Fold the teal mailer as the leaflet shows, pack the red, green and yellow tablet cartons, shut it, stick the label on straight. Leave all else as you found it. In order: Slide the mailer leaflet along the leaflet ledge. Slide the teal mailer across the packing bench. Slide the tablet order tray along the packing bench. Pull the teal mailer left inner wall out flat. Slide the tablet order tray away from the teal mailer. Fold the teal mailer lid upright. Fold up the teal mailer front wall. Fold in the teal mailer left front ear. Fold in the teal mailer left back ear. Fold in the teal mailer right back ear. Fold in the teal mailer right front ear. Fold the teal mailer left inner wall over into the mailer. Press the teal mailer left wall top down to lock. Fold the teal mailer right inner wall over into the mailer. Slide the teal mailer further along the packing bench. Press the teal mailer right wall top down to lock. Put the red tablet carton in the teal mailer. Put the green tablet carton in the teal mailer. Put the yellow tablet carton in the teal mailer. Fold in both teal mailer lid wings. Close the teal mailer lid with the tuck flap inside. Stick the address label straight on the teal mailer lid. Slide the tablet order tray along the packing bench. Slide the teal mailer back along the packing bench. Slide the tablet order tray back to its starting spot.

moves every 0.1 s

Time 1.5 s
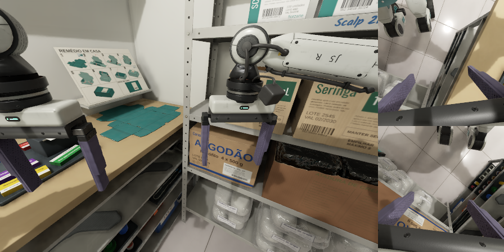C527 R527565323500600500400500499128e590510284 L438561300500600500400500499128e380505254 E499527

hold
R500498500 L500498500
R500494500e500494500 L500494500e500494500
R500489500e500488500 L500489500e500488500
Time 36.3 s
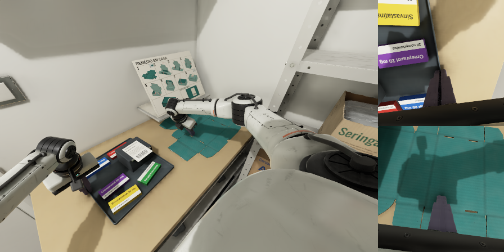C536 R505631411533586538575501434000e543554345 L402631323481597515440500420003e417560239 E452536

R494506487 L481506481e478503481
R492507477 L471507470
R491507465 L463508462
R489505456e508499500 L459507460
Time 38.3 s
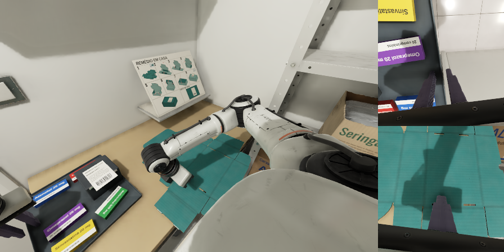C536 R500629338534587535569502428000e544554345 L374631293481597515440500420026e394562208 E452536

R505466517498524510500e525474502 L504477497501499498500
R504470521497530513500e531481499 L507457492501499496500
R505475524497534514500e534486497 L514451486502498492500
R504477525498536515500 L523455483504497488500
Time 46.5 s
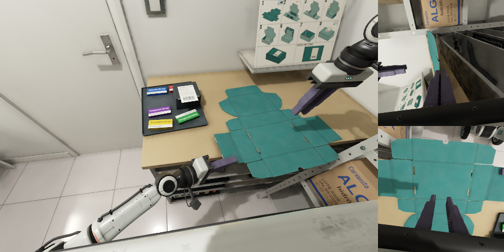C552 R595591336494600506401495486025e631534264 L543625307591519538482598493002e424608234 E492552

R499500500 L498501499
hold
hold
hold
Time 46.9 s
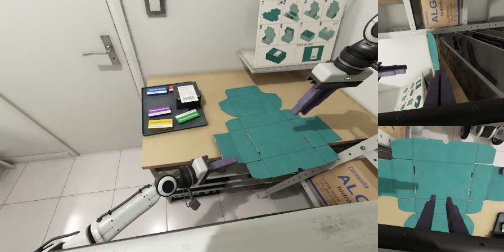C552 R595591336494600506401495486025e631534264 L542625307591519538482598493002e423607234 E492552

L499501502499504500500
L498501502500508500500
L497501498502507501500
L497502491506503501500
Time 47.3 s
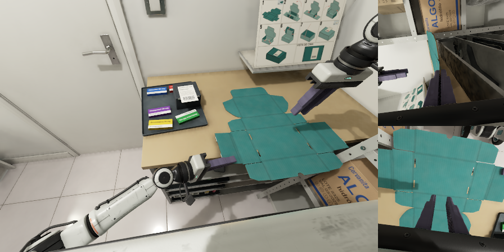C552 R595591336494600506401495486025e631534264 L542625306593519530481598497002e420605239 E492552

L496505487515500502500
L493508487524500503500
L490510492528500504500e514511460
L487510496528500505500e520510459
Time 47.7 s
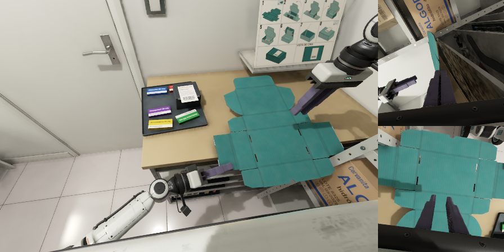C552 R595591336494600506401495486025e631534264 L538628302593511536477592531002e422609227 E492552

L483509498524500504500e513505469
L477507498519500503500
L463505497513500503500
L450503495508499502500
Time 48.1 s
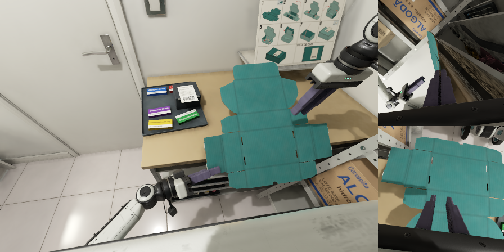C552 R595591336494600506401494486025e631534264 L524631300593506537474581553002e423609215 E492552

L445501494505499500500
L445500494
L445500494
L445500493e470486486
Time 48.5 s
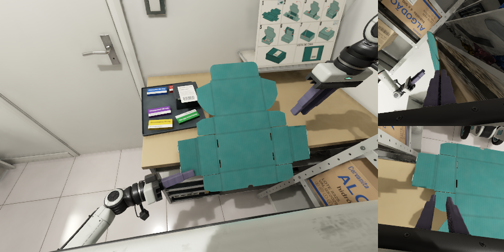C552 R595591336494600506401494486025e631534264 L500631297593504538474579555002e412605207 E492552

L445500493e471485487
L445500493e476485488
L445500493
L444500494
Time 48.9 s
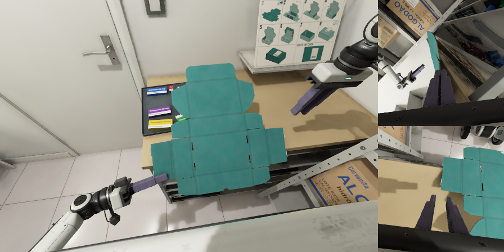C552 R595591336494600506401494486025e631534264 L476631294593504538474579555002e401599201 E492552

L444500493
L445500493
L445501493
R496500502 L445501494e482486502
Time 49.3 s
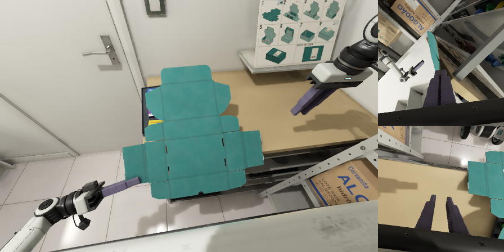C552 R595591336494600506401494486025e631534264 L451631290592504538474579555002e393593199 E492552

R477503511500499500500 L445501494
R457506521500498501500 L444500494
R447508526500498501500 L444500494
R446508526500498501500 L444501493
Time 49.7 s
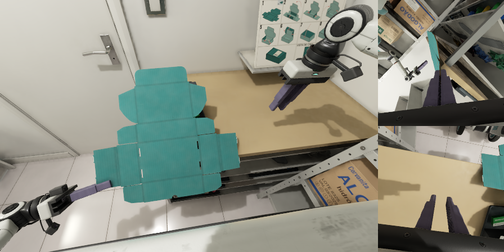C552 R576594345492600506402493484025e624536276 L427631287593504538474579555002e387588202 E492552

R446508525500497502500 L445501493
R447507525500497502500e467502537 L447501494e489493521
R447507526500498502500e464501535 L459501495e491495520
R447508526500498501500e460504532 L473501497
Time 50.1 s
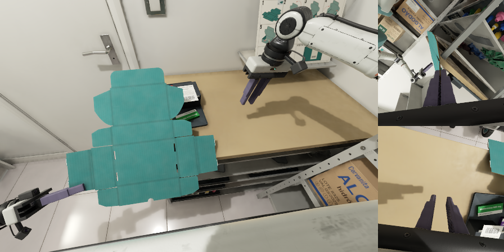C552 R553597356490599504402491480025e609537293 L407631284592504538474579555002e382585210 E492552

R448511524501498501500e459504529 L487501499
R449514523501498501500
R450519522
R451525520
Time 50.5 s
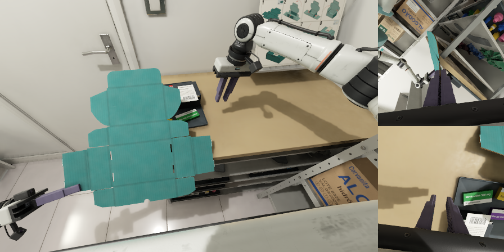C552 R530604366489599504403490478025e589539305 L405631284593504538474579555002e382585212 E492552

R454531518501500501500
R458531516
R475520510
R492507504
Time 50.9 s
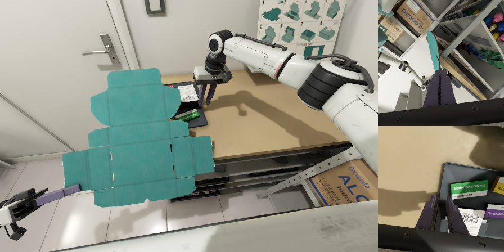C552 R516614371488599504403490478025e571544310 L405631284593504538474579555002e382585212 E492552

hold
hold
hold
hold
R499512494500500500495
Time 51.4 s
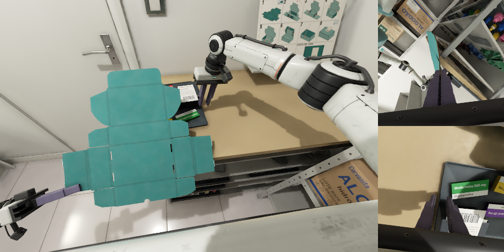C552 R516614371488599505403489478025e571545310 L405631284593504538474579555002e382585212 E492552

R498524489
R499524491
R498518496e499505499
R499511500
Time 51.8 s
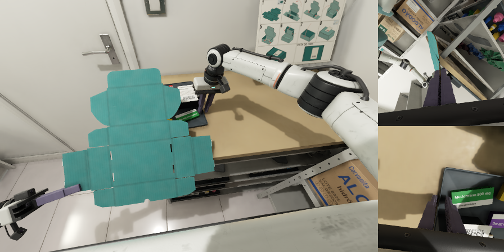C552 R515624368488599505403490478020e573549309 L405631284593504538474579555002e382585212 E492552

R500507500
hold
hold
R499499500500500500480
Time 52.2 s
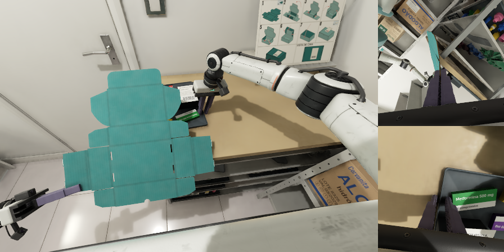C552 R515626368488599505403490478020e572550309 L405631284593504538474579555002e382585212 E492552

hold
R500500500
hold
hold
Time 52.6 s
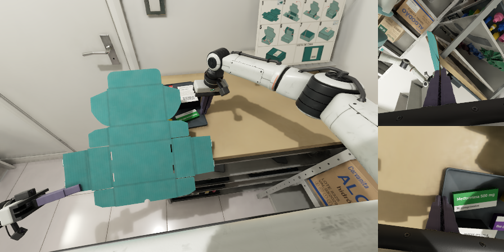C552 R516626368489599505403490478003e572550309 L404631284593504538474579555002e382585212 E492552

hold
hold
hold
hold
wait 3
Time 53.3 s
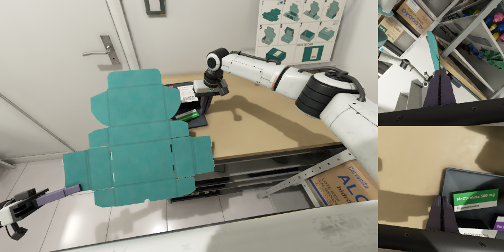C552 R516626368489599505403491478003e572550309 L405631284593504538474579555002e382585212 E492552

R504501499
R512501498
R527503496500499500500 L500500500
R543504494
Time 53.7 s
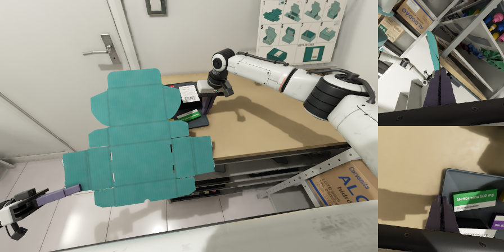C552 R520625367486599506403488477004e578550307 L405631284593504538474579555002e383585212 E492552

R551505494499500496500
R551505495498501495500 L502499501
R549506495
R541506495498503495500e520497492
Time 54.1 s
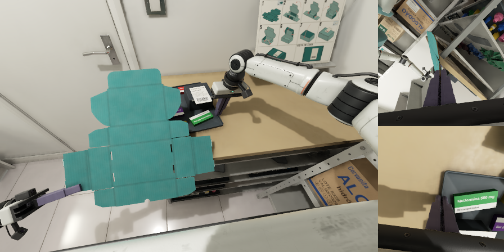C552 R535625366488599506404490474003e589550304 L405631284593504538474579555002e382585212 E492552

R539506495498503495500e518495493 L500500500
R542506495
R543506494498504496500
R544506494498504495500
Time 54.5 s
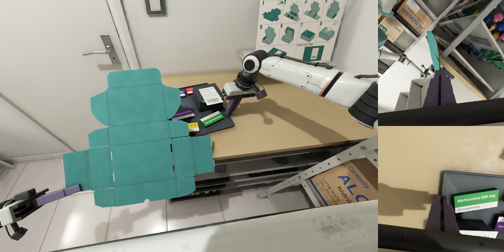C552 R547625364490599507404492474004e597548300 L405631284592504538474579555002e382585212 E492552

R543506494
R543506494498504496500
R543506494498504495500
R544506494
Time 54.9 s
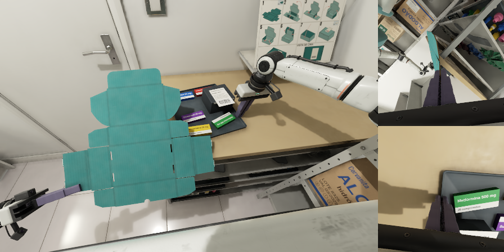C552 R559625363492599508404494474004e605548296 L405631284592504538474579555002e382585212 E492552

R544506493
R544506493498505495500
R543506494
R542506494498504495500e512495490
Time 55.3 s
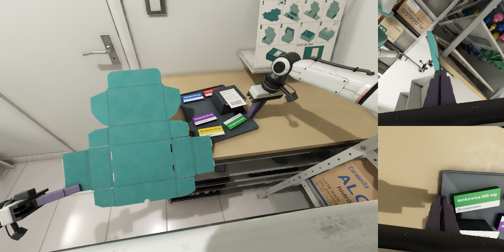C552 R572625361493599508404496474005e611547291 L405631284593504538474579555002e383585212 E492552

R543506493e512494490
R544506493498504495500
R545506493
R544506493498504495500
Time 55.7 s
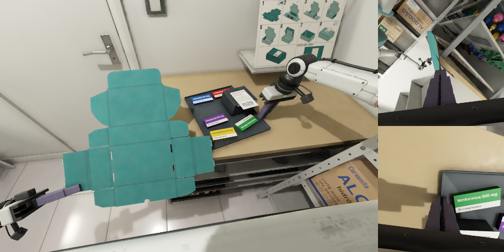C552 R585625360495600508404497474005e616545286 L405631284593504538474579555002e383585212 E492552

R545506493498505495500
R545506492498505495500
R545506492498504495500
R544506492498504495500
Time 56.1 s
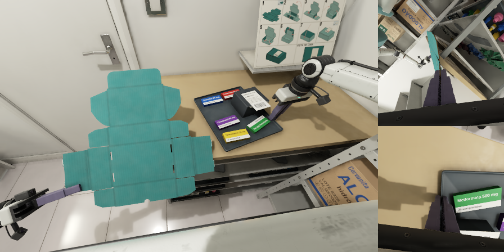C552 R597625358497600509404499473005e620545282 L405631284593504538474579555002e383585212 E492552

R544506492498505494500
R545506492
R545506492498504495500
R544506492498504495500
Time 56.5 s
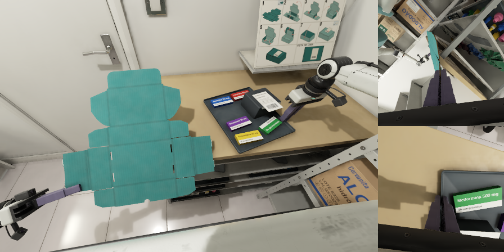C552 R610625357499600509404501473005e623544278 L405631284593504538474579555002e383585212 E492552

R543506492498505494500
R544506492
R546506491498504495500
R545506491499504494500
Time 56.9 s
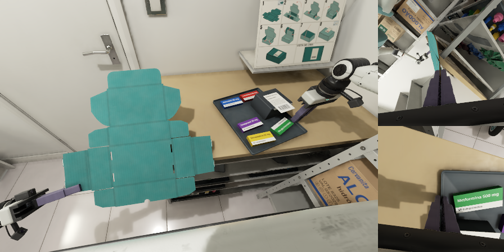C552 R623625355501600509404503473005e625544276 L405631284593504538474579555002e383585212 E492552

R540506492e503496497
R532506493
R517504495
R504502496
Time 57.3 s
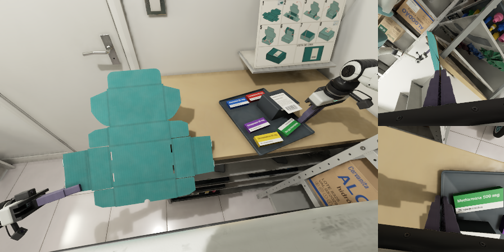C552 R628625354503599510404506474005e625543274 L405631284593504538474579555002e382585212 E492552

R501501497
R501501497498504498500
hold
hold
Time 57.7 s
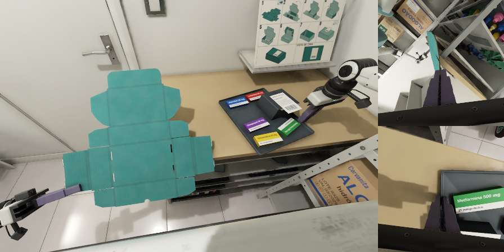C552 R628625354505599510403507475006e625542274 L405631284593504538474579555002e382585212 E492552

R501501497498503499514 L509498501494500500500
L519497501488500499500
R501501497 L529495502483499498500
R501497497 L536493503479499497500e500495477
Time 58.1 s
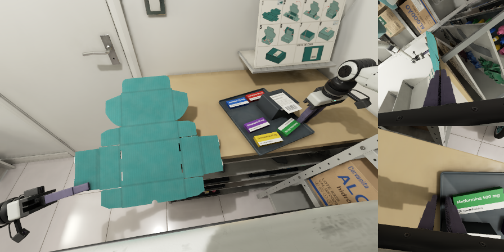C552 R628625354506600508403507476020e625543275 L414630285593510537476590537002e381582206 E492552

R500476496499503501500 L539491505477500497500e499495483
R498454493499504502500 L539491508478500496500e496492492
R490448486498505503500 L535493510480500497500
R481454481496508505480 L529494512482500498500
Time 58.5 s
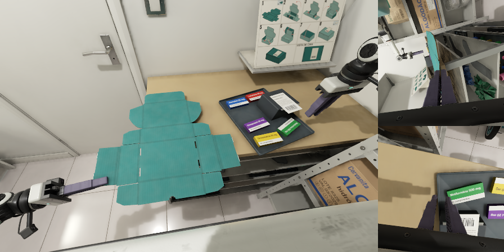C552 R625607349503600506402504483020e628538271 L429627289593518533479598505003e379579202 E492552

R468466478493512507500 L522495515487500498500
R457478477491514508500 L523497517491501498540
R446487478488516509500 L510499512495501499540
R438491479486518510500 L501500503498500499540
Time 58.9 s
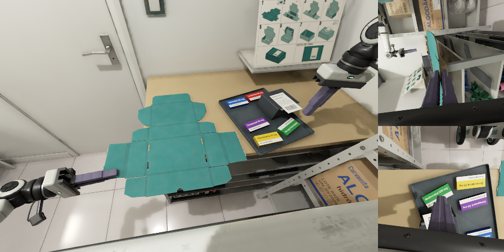C552 R605597340490599493401491506000e628536270 L436625294594519530482598494017e379580206 E492552

R435496479485520511500e493501512 L499501499500500500538
R437501477485522511500e495502508 L496500498
R437504475484523512500e497505504 L478499493499500500500
R437505473484525514500e501506498 L460498488497499499500
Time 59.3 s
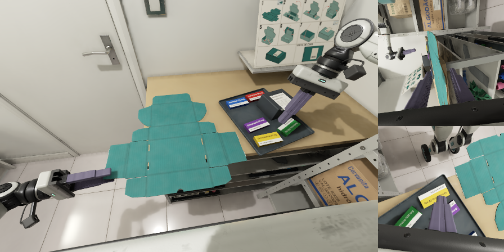C552 R577598329469593478411480541000e626537274 L429625292593520530482598493044e378579206 E492552

R438506473484526515500 L457494491493498498500
R441507473483526515500 L465488500487497496500
R445508476483527515500 L475481512480496494500
R451509478483529515500 L482478521474495492500
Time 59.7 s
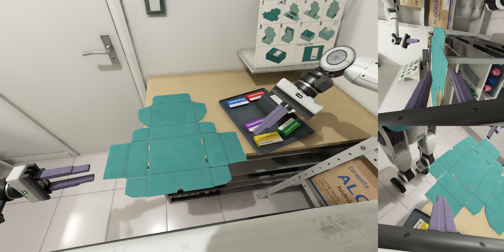C552 R553600318442577475439479577000e628540270 L415618294593520530490594469044e374573208 E492552

R457511481482530516500 L489480528470494491500e498499521
R462513483482530517500 L496485533469493490500
R465513485482530517500 L502493539469492489500
R469513487482529515500 L505498542469492489500
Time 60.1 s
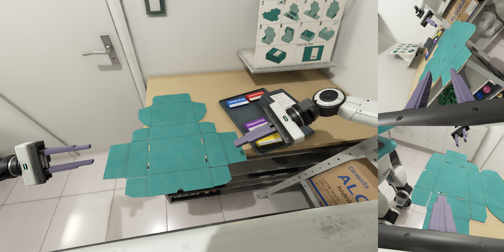C552 R537605311417555488482494598000e632542261 L414613309593520530508570429044e374574220 E492552

R482509493489519509500 L507502544469492489500
L508504545469491490460
L509504545469491489460
L508504542471492490460
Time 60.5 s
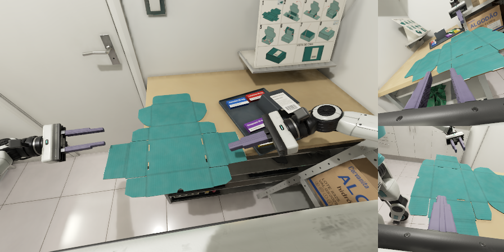C552 R534607310414550494493500600000e633542258 L418615328593518532527528408040e380578238 E492552

L505503526482495494500
R500500500 L501501509494498498471
L499500500499499500500
hold
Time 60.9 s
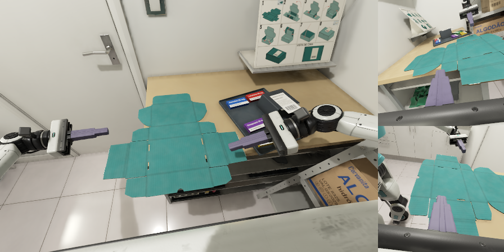C552 R534607310414550494493500600000e633542258 L419615333593519533530517406000e383578245 E492552

hold
hold
R480506487 L514507518496499498500
R461511475 L528513535492498496500
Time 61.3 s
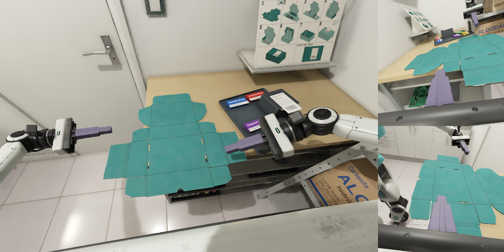C552 R528608306414550494493499600000e633543259 L423617338593518533531512406000e385579248 E492552

R460513475 L530514537491498496500
R469512480 L524512531492498497500
R472513482e493508514 L521509527494498498500
R471523484 L514506517496499499500
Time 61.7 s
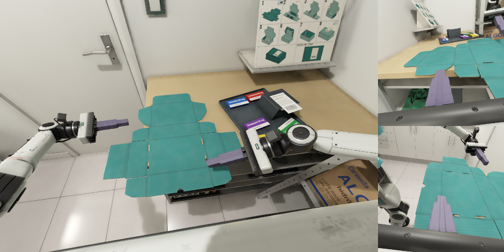C552 R513615297414550495493499600000e630547264 L433621351593517533534501406000e398577266 E492552

R470531487
R480528491
R493519497500500500500 L499500500
R501514501
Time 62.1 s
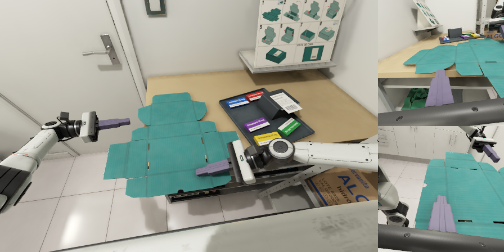C552 R506625294413550494493500600000e625555270 L433622351593518533534500406000e401576269 E492552

R501512502
R500507502
L502500501
L516501505
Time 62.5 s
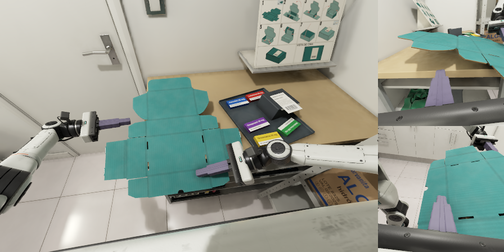C552 R507627294413550494493500600000e624557270 L434622352593518534534500406000e401576268 E492552

L532501510
L540501512
L541500513e509507501
L541501513e512504505
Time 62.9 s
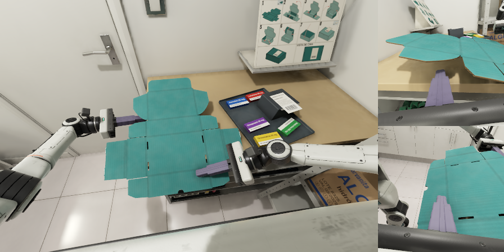C552 R507628294414550494493500600000e624557270 L452622357593518533534500406000e404581267 E492552

R500500501 L539501513e514504507
R500490505 L525506510501500499500
R499478510 L509510506501500498500
R497477518 L502508503
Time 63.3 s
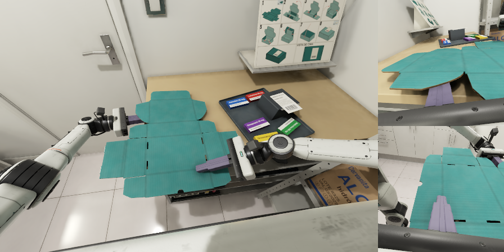C552 R506621298414550494493500600000e625555271 L461624361593515533533500406000e412580272 E492552

R497485526
R496494533
R496501535
R496510530
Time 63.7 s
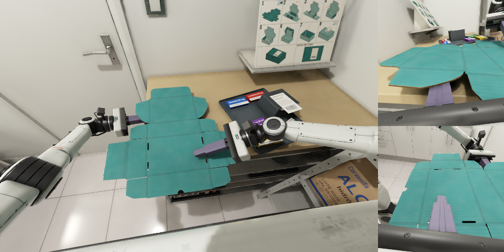C552 R505620312414550494493500600000e621556276 L461624361593514533533500406000e413579274 E492552

R497517524
R499518514
R500517505
R502516500
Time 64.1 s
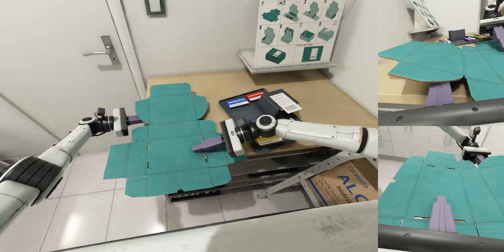C552 R503624317412548494493499600000e617560280 L461624361593514534534500406000e413579274 E492552

hold
hold
R503514498 L503494497500503499500
L505482492500506497500
